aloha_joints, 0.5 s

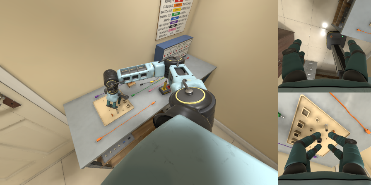R joints 65 63 -77 119 -108 81 124, 431 -227 111, 11 5 -99, -36 93 1, 17, tips 19 -17 131, 19 17 131, -19 17 131, -19 -17 131. L joints 136 67 -115 118 -67 98 -41, 391 269 327, 0 0 -100, 0 -100 0, 112, tips 19 66 131, 19 -66 131, -19 -66 131, -19 66 131. Torso joints 723. Base. Head -52 50. Camera 101 -61 619, 40 -51 -76, -78 -62 0
[2.368, 1.164, -2.007, 2.055, -1.167, 1.704, -0.719, 1.00, 0.019, 0.066, 0.131, 0.019, -0.066, 0.131, -0.019, -0.066, 0.131, -0.019, 0.066, 0.131, 1.127, 1.102, -1.336, 2.070, -1.883, 1.419, 2.159, 0.15, 0.019, -0.017, 0.131, 0.019, 0.017, 0.131, -0.019, 0.017, 0.131, -0.019, -0.017, 0.131, 0.723, 0.000, 0.000, 0.000, -0.901, 0.864]

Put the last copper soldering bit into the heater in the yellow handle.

[2.369, 1.165, -2.007, 2.056, -1.165, 1.706, -0.719, 1.00, 0.019, 0.066, 0.131, 0.019, -0.066, 0.131, -0.019, -0.066, 0.131, -0.019, 0.066, 0.131, 1.068, 0.851, -1.423, 1.870, -2.015, 1.366, 2.231, 0.15, 0.018, -0.017, 0.132, 0.019, 0.017, 0.131, -0.019, 0.016, 0.131, -0.019, -0.018, 0.131, 0.722, 0.000, 0.000, 0.000, -0.899, 0.865]
